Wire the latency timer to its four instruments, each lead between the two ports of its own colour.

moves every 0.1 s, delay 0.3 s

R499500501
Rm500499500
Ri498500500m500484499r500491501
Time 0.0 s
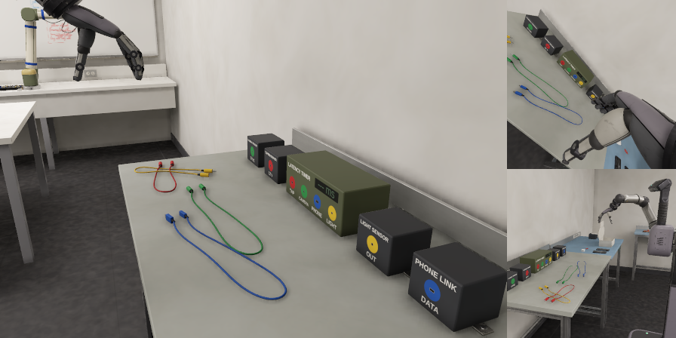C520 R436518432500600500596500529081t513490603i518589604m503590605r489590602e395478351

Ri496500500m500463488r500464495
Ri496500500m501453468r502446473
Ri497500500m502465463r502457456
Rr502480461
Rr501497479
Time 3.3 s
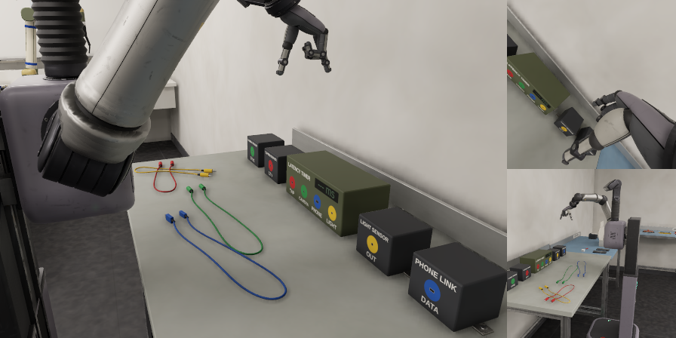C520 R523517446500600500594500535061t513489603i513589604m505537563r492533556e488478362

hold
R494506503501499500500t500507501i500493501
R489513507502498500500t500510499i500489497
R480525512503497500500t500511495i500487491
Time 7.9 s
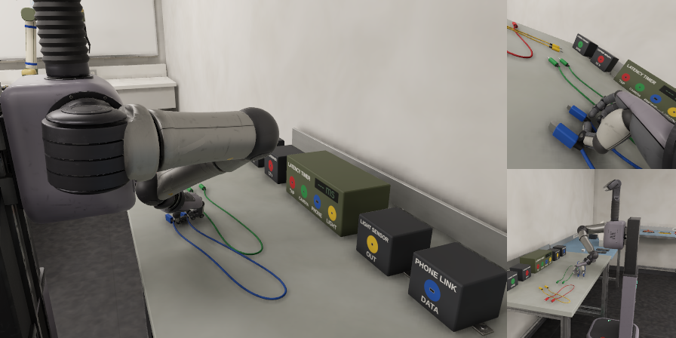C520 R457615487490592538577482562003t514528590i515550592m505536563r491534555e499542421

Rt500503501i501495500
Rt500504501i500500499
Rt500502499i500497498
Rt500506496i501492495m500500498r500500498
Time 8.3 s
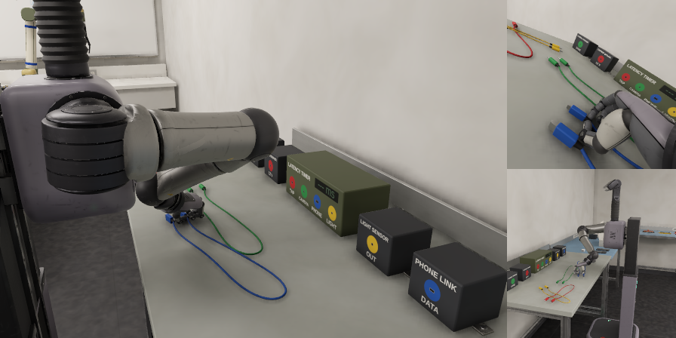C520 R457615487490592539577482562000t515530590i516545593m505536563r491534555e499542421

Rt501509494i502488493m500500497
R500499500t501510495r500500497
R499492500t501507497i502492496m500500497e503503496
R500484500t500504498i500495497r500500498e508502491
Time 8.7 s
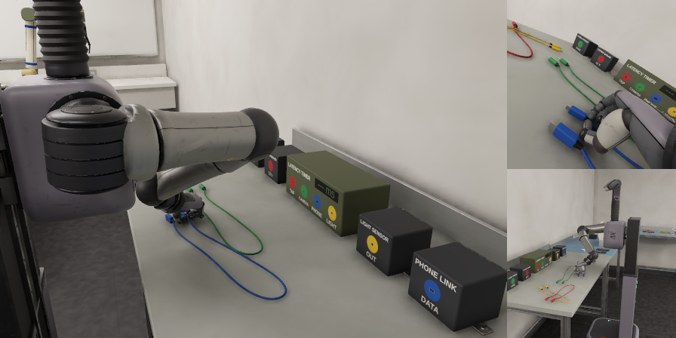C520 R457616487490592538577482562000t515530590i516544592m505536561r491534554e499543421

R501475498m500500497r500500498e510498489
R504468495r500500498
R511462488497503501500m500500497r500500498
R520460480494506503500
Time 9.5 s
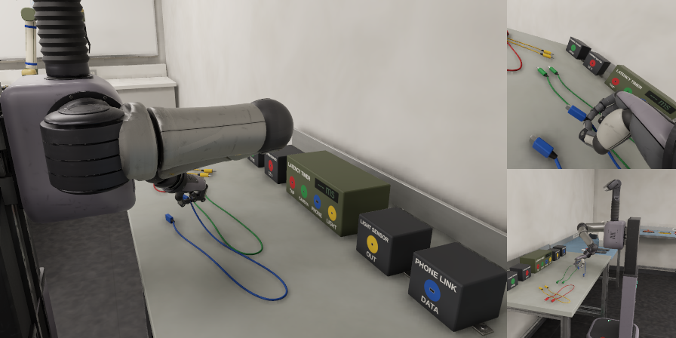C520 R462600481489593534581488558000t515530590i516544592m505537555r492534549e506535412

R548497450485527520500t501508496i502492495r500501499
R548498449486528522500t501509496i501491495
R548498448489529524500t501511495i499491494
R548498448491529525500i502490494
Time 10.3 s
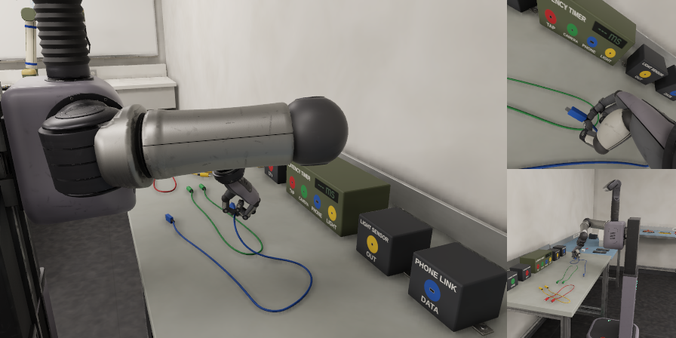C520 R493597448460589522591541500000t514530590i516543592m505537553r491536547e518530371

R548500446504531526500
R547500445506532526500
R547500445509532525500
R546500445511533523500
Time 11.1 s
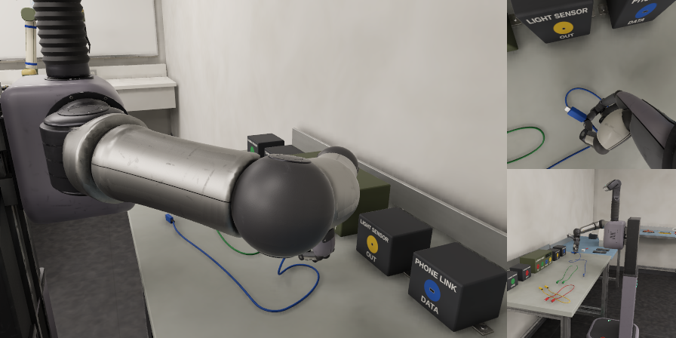C520 R523596414447553566536585461000t514530591i516544592m505537553r491536547e502536329

R541502449520534514500
R539503455519531512500i501494496
R536508467515525508500t502507497i502493496e491509494
R534514480511518505500t502508496i502492495e504511504
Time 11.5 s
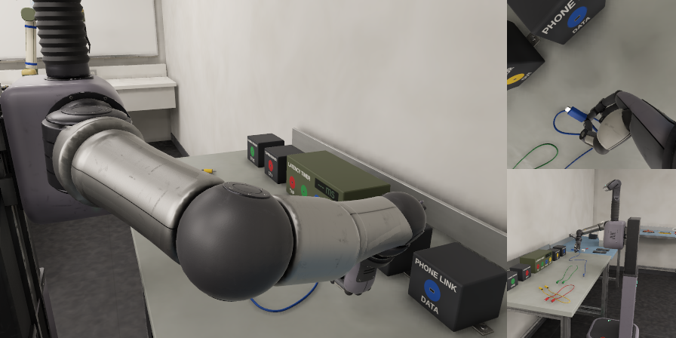C520 R538595398470527591504596473000t514530591i516544592m505537553r491536547e493538320

R530520494t502509495i501491494e512514512
R526521503503505501500t501508496i499493495
R521517506t502509495i501491494
R516510507t502511495i502490494
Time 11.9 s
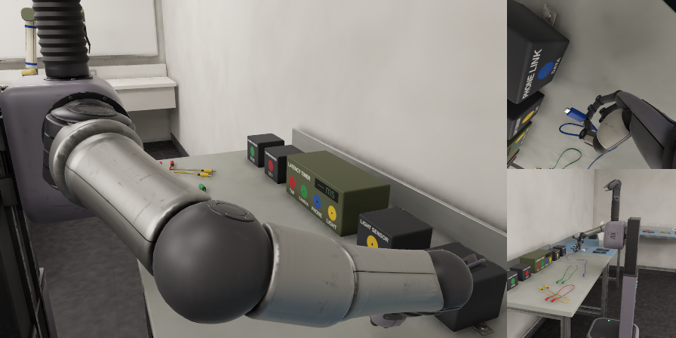C520 R550599389490511599492599488000t514530591i516543592m505537553r491536547e492541320

R509504505t502507497i501493496
Rt501506498i500495497
R501499502
hold
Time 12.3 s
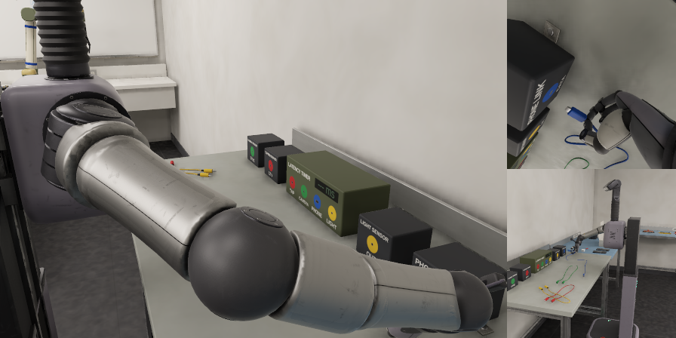C520 R557603391492510599491599489000t514530591i517543592m505537553r491536547e497544324

hold
hold
hold
hold
hold
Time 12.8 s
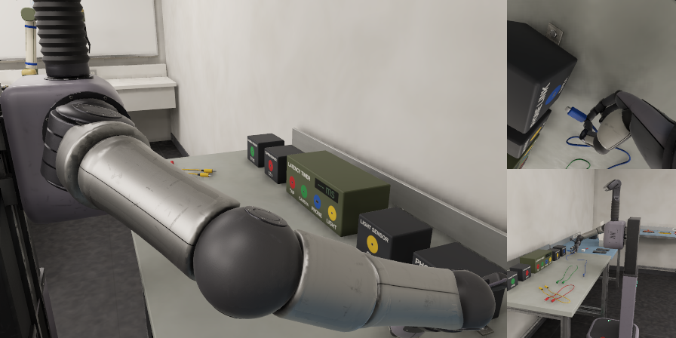C520 R557603391492510599491599489000t513530591i516544592m505537553r491536547e497544325

R498499501
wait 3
R504500501498497502500
R508501502495494504500
R513502503493492505500
R515503505491491506500
R514502505
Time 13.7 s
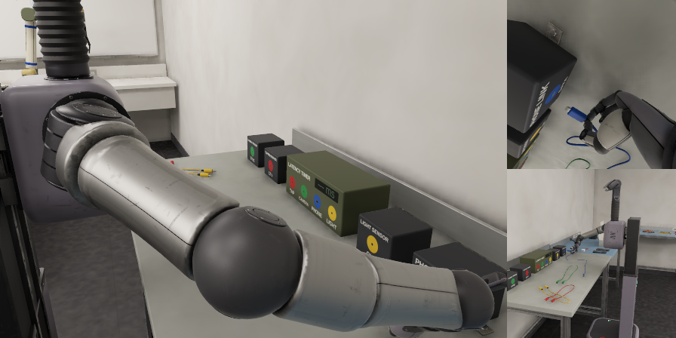C520 R557603391491511599490599488000t513530591i516544592m505537553r491536547e499544327

R512501505496496503500
R509500504498498501500
R508499504
hold
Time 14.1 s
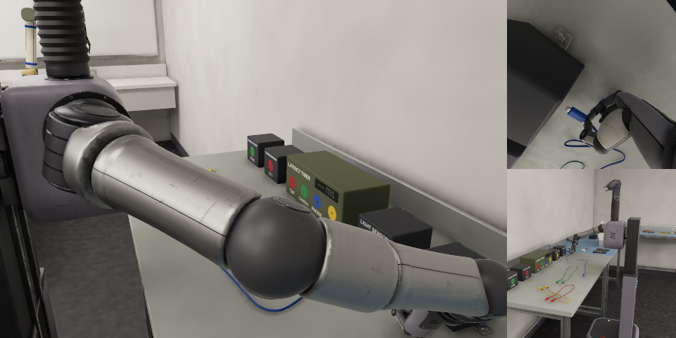C520 R562604392481518597486597479000t513530591i516544592m505537553r491536547e505546335

hold
Rt502507497i501493496
Rt502508496i502492495
Rt502509495i502491494
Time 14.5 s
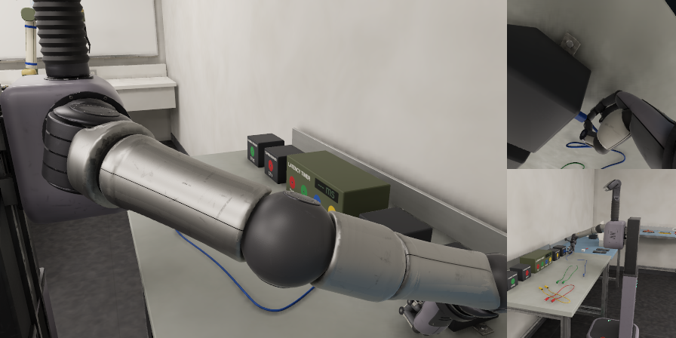C520 R564605393480519596485596478000t513530591i516544592m505537553r491536547e507546338

Rt502510495i502490494
R503499502t503511494i503489493
R505499502499500499500
R507499503
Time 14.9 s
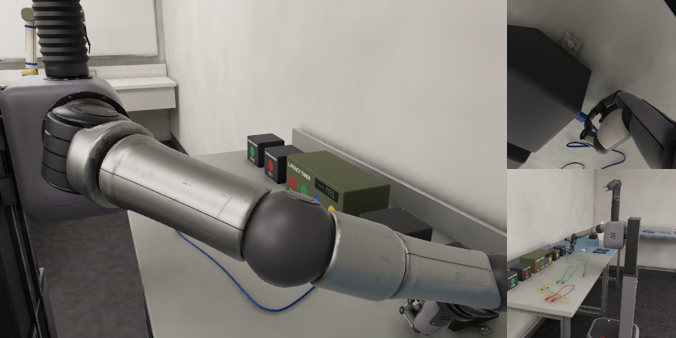C520 R564605393480519596486596478000t513531591i516544592m505537553r491536547e507546338

R509499504
R510499505500500499500
R511498506
R510498506
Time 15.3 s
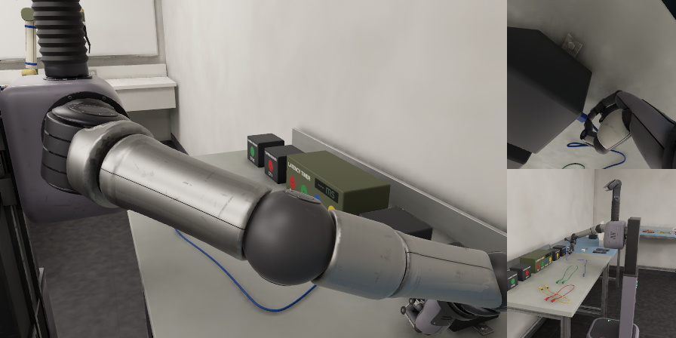C520 R565605393480520596486596477000t512531591i516544592m505537553r491536547e508546339

hold
R507499504
R504499502
R500499501
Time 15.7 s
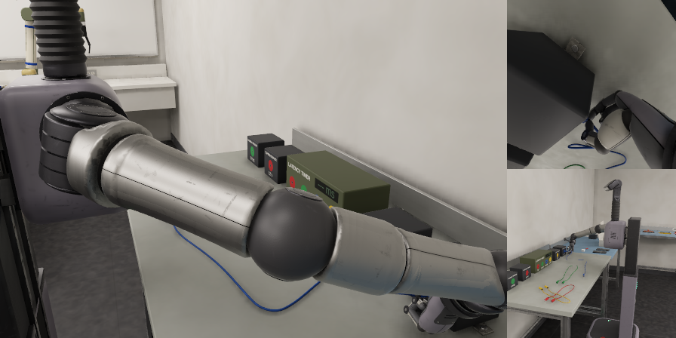C520 R566605394479520596486596476000t511531591i516544592m505537553r491536547e509547342

R497499499
R496499499
hold
R497498500
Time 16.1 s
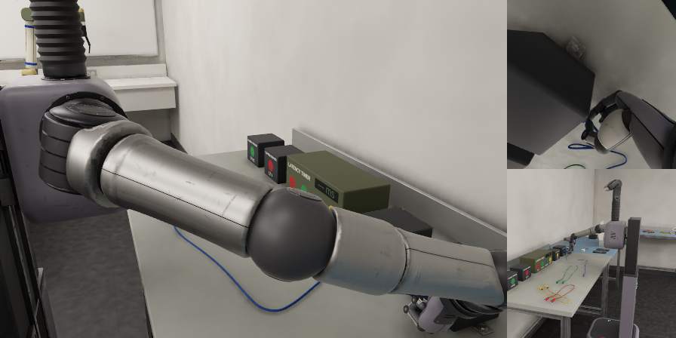C520 R566605394480520596487596477000t512531591i516544592m505537553r491536547e508546340

Rt503508496i502491495
Rt502505497i501494496
R498499500
Rt502506497
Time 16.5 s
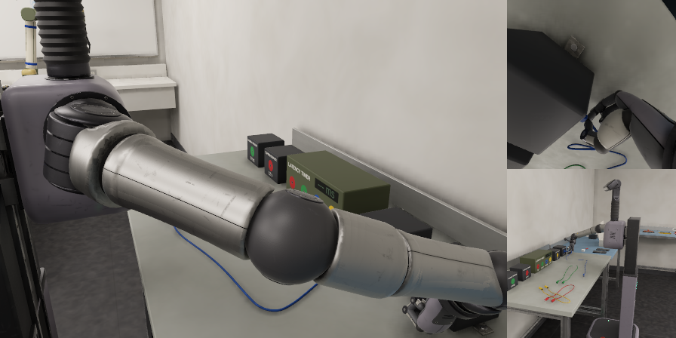C520 R565605394480520596487596477000t513531591i516543592m505537553r491536547e507546338

Ri501494496
Ri501493496
R498498500t502505497i501497497m500500502r500499502
R498497500t502500499i500504499m500499503r500498505
R498497500t501497500i499508500m500498507r500499506
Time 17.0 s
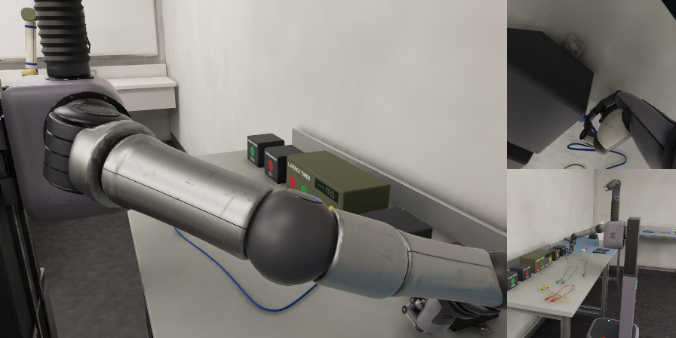C520 R565605393480520596487596477000t513530591i516543592m505537553r491536547e507546338

Rt501496500i499509500m500499507r500499505
Ri499506500r500499504
R499499499t500498500m500501503
R501496493i499500500
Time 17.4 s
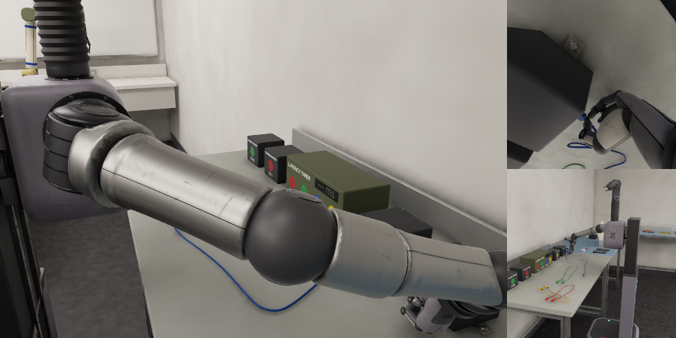C520 R565604393480520596487596477002t515528591i516550591m505536559r492534553e507546338

R502492485
R499484479
R493474476
R485464476
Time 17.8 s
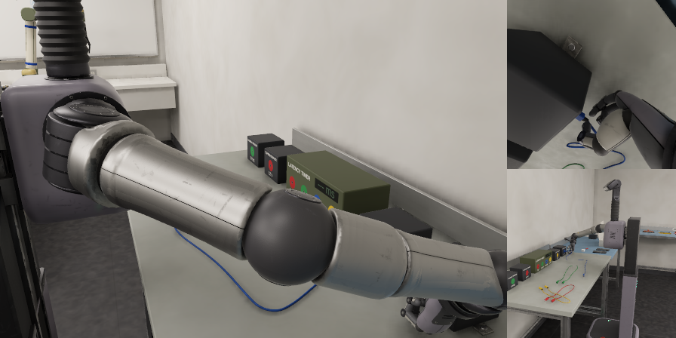C520 R565603391480520596487596477006t515526591i515553591m505536562r492533555e507545337

R480458478
R480461483
R484469488
R489481493
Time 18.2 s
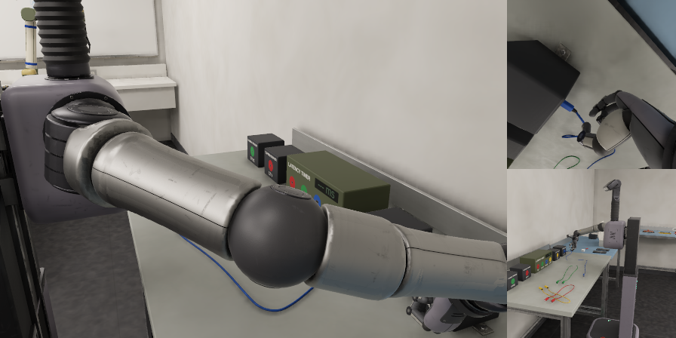C520 R562594383480520596487596477006t515526591i515553591m505536562r492533555e502541329

hold
hold
hold
hold
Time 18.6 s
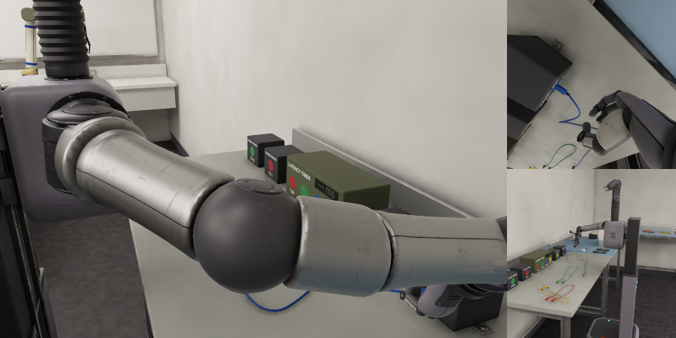C520 R558586380480520596487596477006t515526591i515553591m505536562r492533555e497538324

B496501505
B487502518
B474503536
B462503551
B455504560
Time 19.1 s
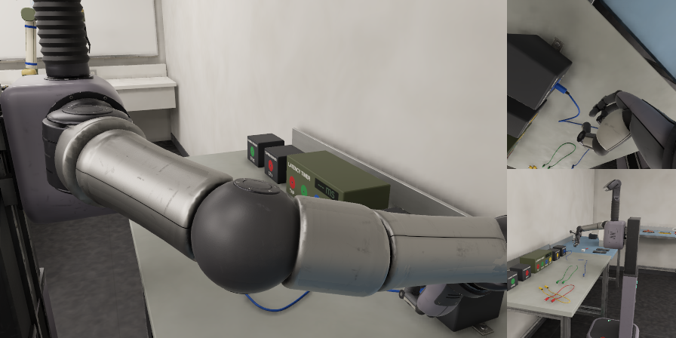C520 R557586381479520596487596477006t515526591i515553591m505536562r492533555e497537325

B455504560
B461503553
B472502540
B485502522
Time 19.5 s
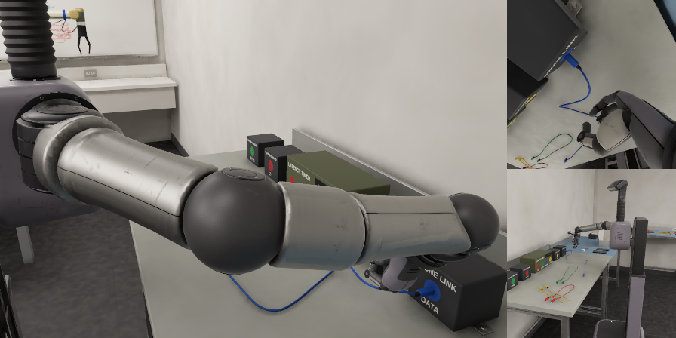C520 R543586398464520591491596475006t515526591i515553591m505536562r492533555e492537334

hold
hold
hold
hold
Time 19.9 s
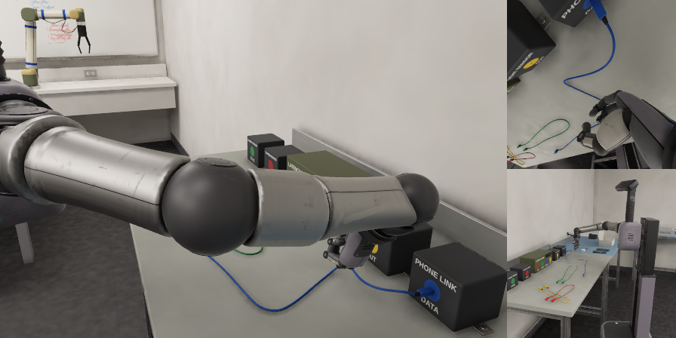C520 R532585408455520587494596474006t515526591i515553591m505536562r492533555e489538338

R498498500
hold
hold
R499500501t500499500i500501500
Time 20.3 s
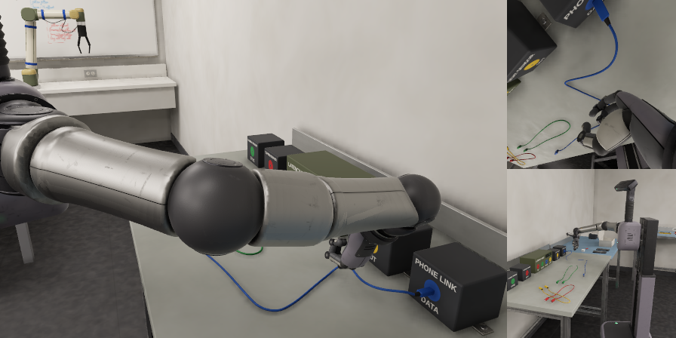C520 R533586408456520587493596474006t515526591i515553591m505536562r492533555e490537338

R495500505498496498500t500497500i500503500
R489500510496492495500
R480501519492485491500
R473502526490479487500
R464503535487473482500
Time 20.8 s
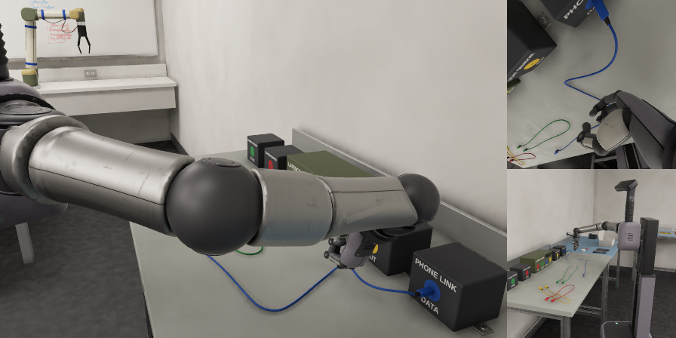C520 R533586409454521586495596473008t515524591i515554591m505537562r492533555e490537339

R457504541487469478500
R453504544487466475500
R450505545489466473500
R449505546491466472500
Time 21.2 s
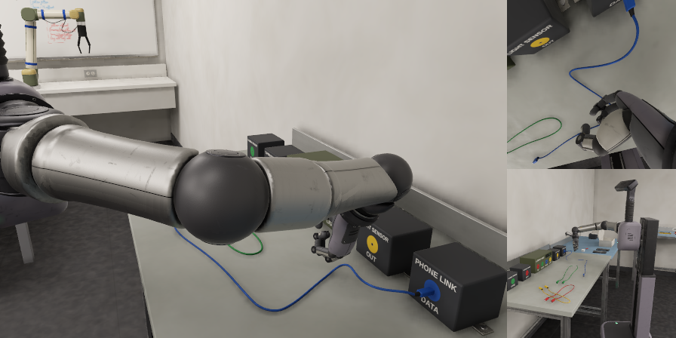C520 R523588417440539570516592464010t515523591i515556591m505537562r492533555e492535343

R448505546494467472500
R448505545497467471500e510494537
R447505545500468471500
R447506544503469471500
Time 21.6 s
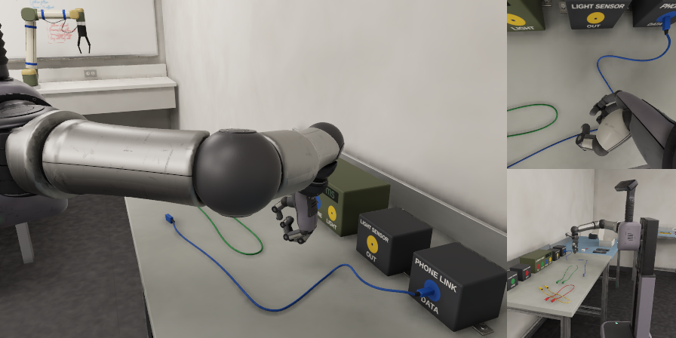C520 R507590430435565539556576467010t515523591i515556591m505537562r492533555e496531352

R446506544506470472500
R446506543508470472500
R446506543511471473500
R446507542513472474500e498504550
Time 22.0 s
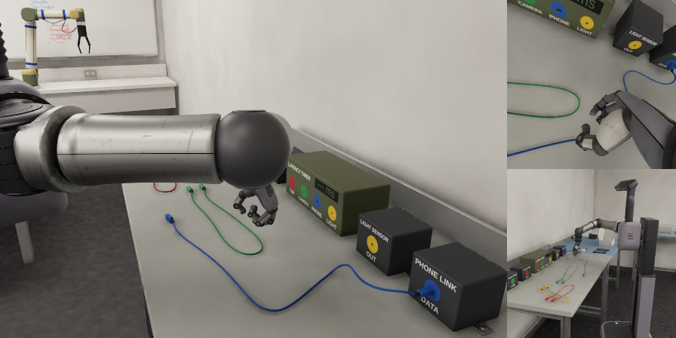C520 R491593444449584517585552492010t515523591i515556591m505537562r492533555e498530366

R446508542516472476500
R446508541518473478500
R448507540519474480500
R452507536519477483500e490516542
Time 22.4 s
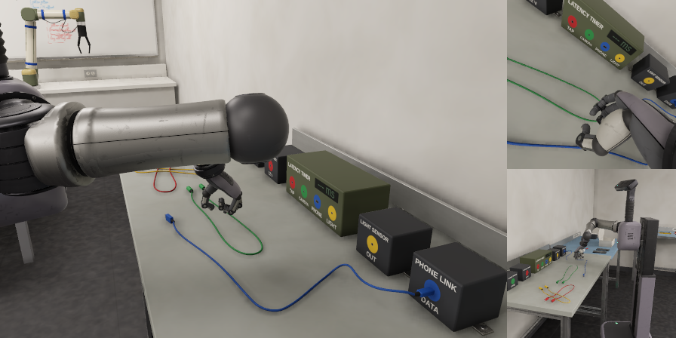C520 R475596458472595514594524526010t515523591i515556591m505537562r492533555e498530382

R458507531518480487500
R468505524515485491500
R477503517511490494500
R487502510506494496500
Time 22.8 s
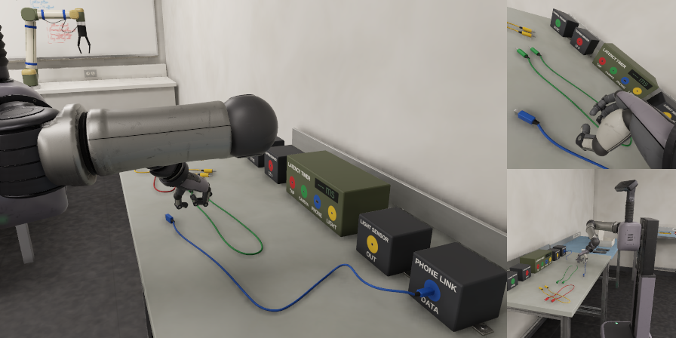C520 R459599471487595528585495553010t515523591i515556591m505537562r492533555e495534396

R493501505503497498500
hold
hold
hold
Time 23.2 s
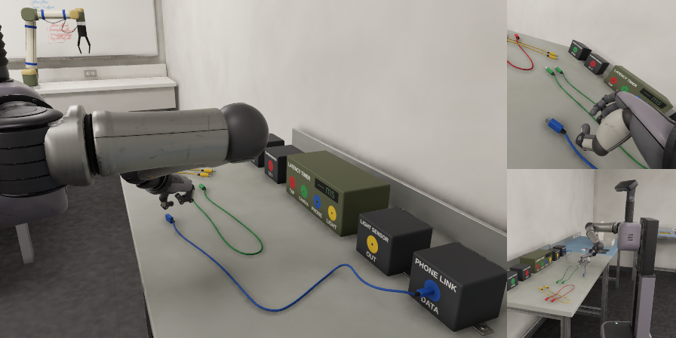C520 R452600477490592538577483561010t515523591i515556591m505537562r492533555e493537401

R498505502
R496512505
R493520508500501500500
R491524509e491522513
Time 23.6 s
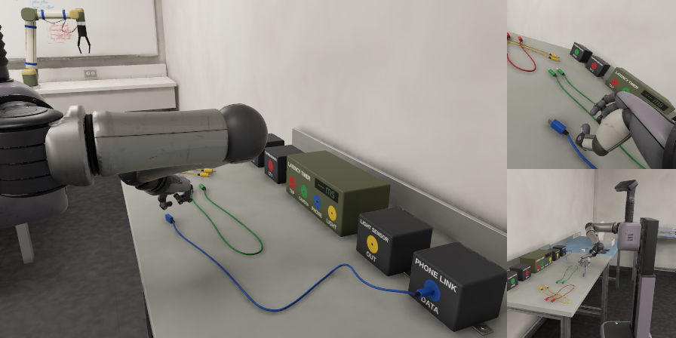C520 R452600477490592538577483562010t515523591i515556591m505537562r492533555e493537401

R492523508e492520511
R494520505500501500500
R497517503
R498515501
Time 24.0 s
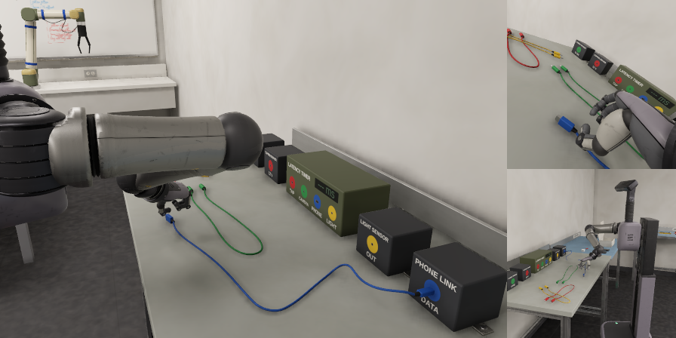C520 R450607479490592538577483561010t515523591i515556591m505537562r492533555e491543405

R499514501
R499513500
hold
hold
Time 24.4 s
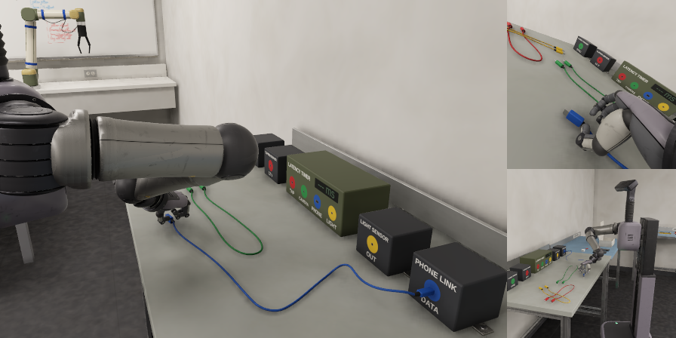C520 R449612480491592538578483561010t515523591i515556591m505537562r492533555e489546406

hold
Rt500504500i500496500
Rt500505500i500495500
hold
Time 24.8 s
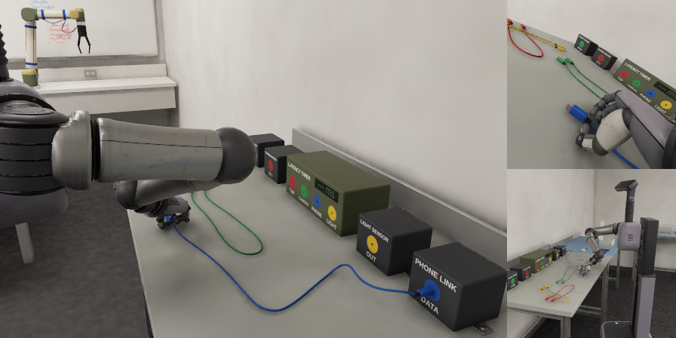C520 R449615480491592538578483561010t515523591i515556591m505537562r492533555e489547407

Ri501495500
Ri501495500
Rt500501500i501495500
Rt499503500i500495500
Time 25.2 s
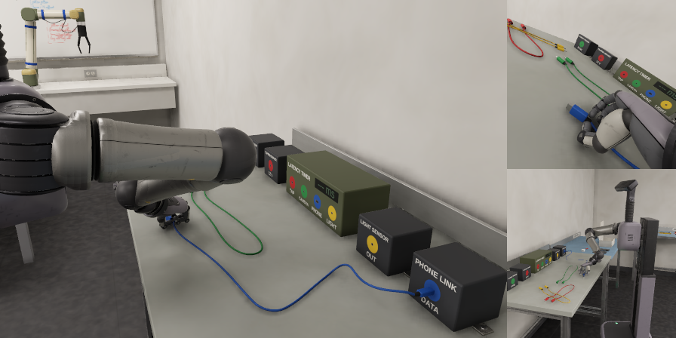C520 R449615480491592538578483561003t515528591i515550592m505537562r492533555e489547407

Ri500495500
Rt500499500i500499500
Rt501504497i501495497m500500499
Rt501509495i502492494m500500497r500500498
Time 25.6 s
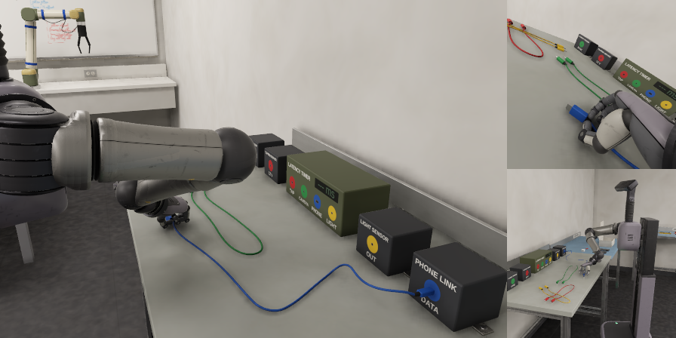C520 R449615480491592538578483561000t514529591i516545592m505537562r492533555e489547407

Rt501512494i502489493
R499499500i502490494m500500497r500500497
R499493500m500500497
R499484500r500500498
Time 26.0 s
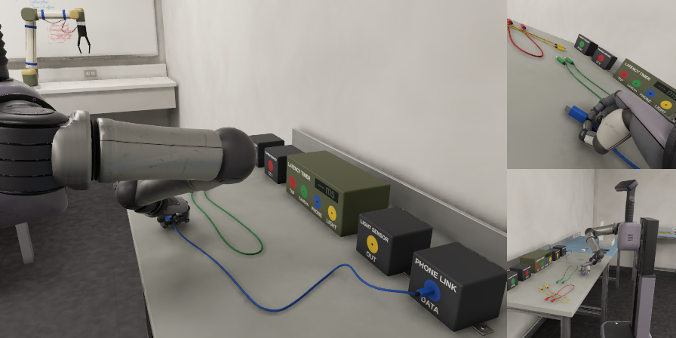C520 R449615480491592538578483561000t514530590i516544591m505537560r492533554e489547407

R500476501m500500497r500500498
R500469500r500500498
R500460500e505479495
R499454500m500500498r500501498
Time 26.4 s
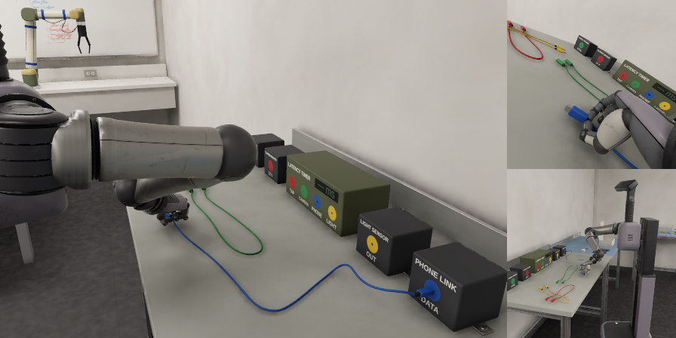C520 R449611480491592538578483561000t514530590i516543591m505537557r492533551e489545406

R499457500
R499465500
R499478500m500501499r500501498
hold
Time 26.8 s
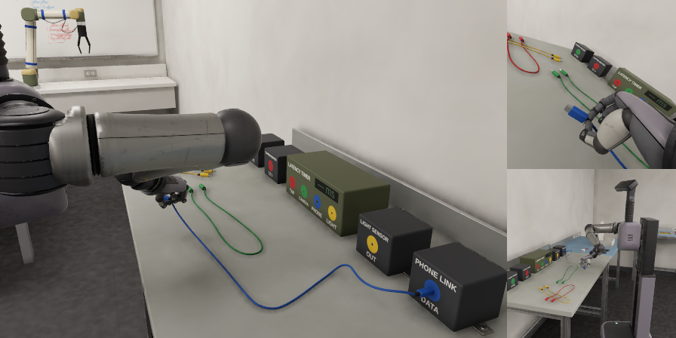C520 R449598480491592538578483561000t514530590i516543591m506537554r492534549e491537405

hold
hold
hold
B501501500
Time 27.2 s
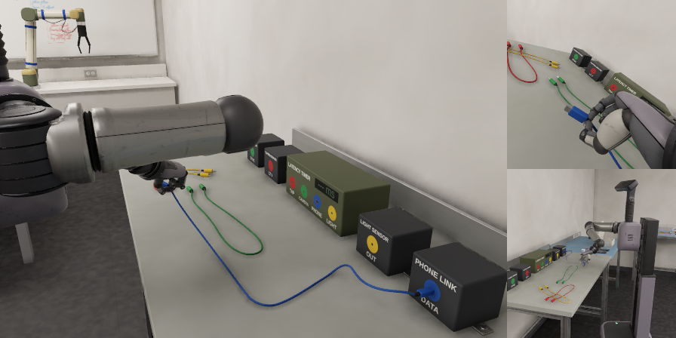C520 R449592480491592538578483561000t514530590i516543591m506538553r492535547e491534404

B502507500
B505519500
B509533500
B512544500
B514552500
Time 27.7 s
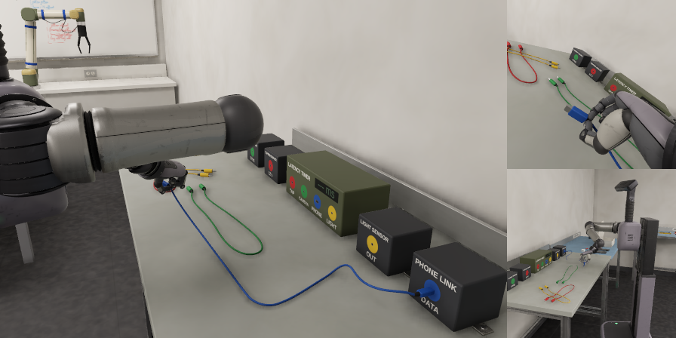C520 R449592481490592539578483561000t514530590i516543591m506538553r492535547e490534408

B516558499
B516559499
B515557500
B514551500
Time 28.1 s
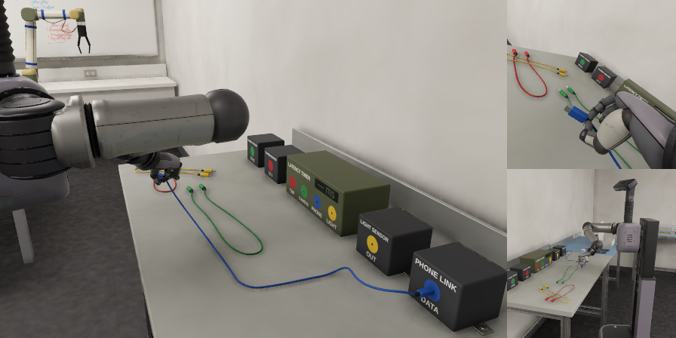C520 R441592501491592538578483561000t514530590i516543591m506538553r492535547e482534429

B512543500
B508531500
B505518500
hold
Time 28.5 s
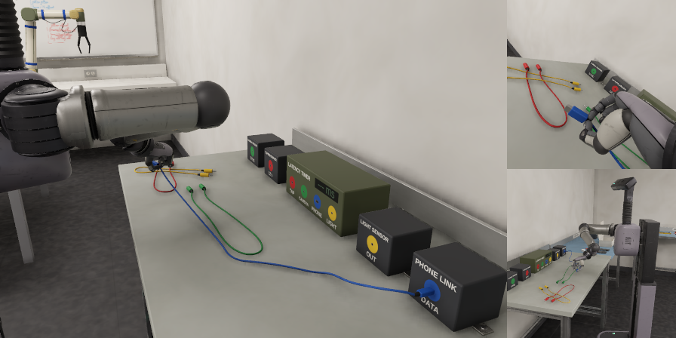C520 R433593525491592538578483561000t514530590i516543591m506538553r492535547e474534450

hold
hold
hold
hold
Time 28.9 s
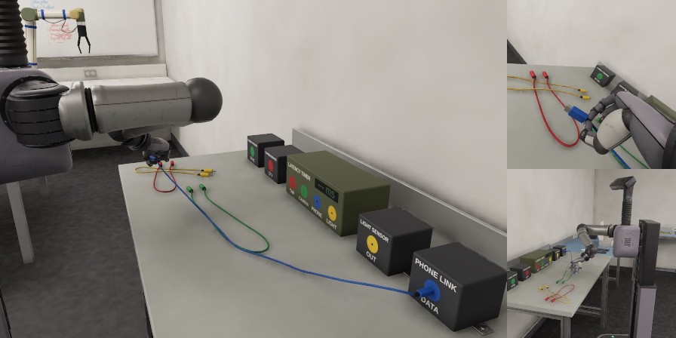C520 R430593531491592538578483561000t514530590i516543591m506538553r492535547e473534454

hold
hold
hold
hold
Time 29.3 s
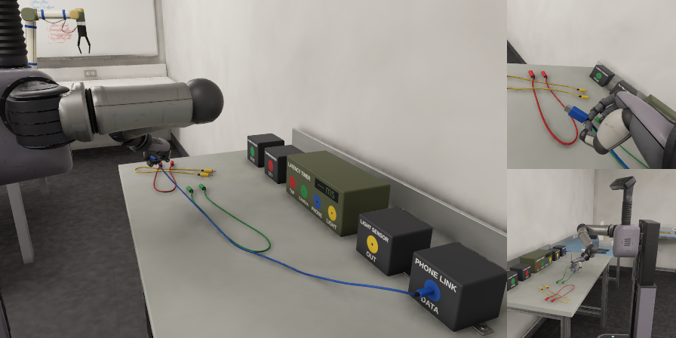C520 R430592531491592538578483561000t514530590i516543591m506538553r492535547e473534454

R504500498498503501500
R510500495495506503500
R519499489491511507500
R527499484488516510500
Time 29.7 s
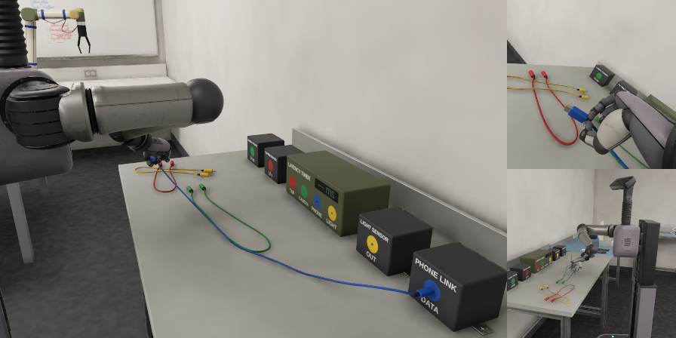C520 R430592530491592538578483561000t514530590i516543591m506538553r492535547e473534454

R535499480486521514500
R541500477485524517500
R544501475485526520500e511499467
R545500474486527521500
